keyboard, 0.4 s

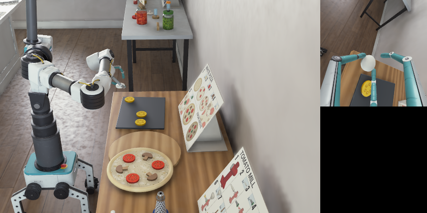R -227 986 1983, 37 71 60, 92 -35 -15, 56, tips 0 -35 200, 27 16 199, -31 18 199. Base. Camera 1066, 0 50 86, 100 0 0

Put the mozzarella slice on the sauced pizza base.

> d19 r14 s88 e11 x15
